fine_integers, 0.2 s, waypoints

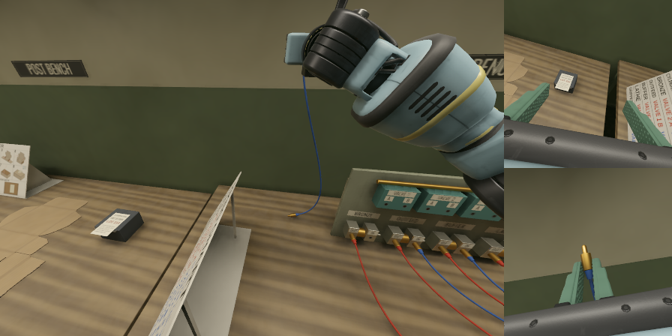R 656 -125 1456, 99 -3 13, -3 -100 -2, 15. L 360 516 1252, 83 -9 -55, -11 -99 0, 110. Base. Camera 169 0 1405, 87 0 -49, 0 -100 0
65595,-12474,145559,20653,-493,23500,1462,35979,51562,125221,27174,-1501,14722,11000,0,0,0

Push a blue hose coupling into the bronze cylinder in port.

62488,-15121,141606,21835,-1024,21983,34,35995,51560,125137,27190,-1495,14699,11000,-5,-3,-5
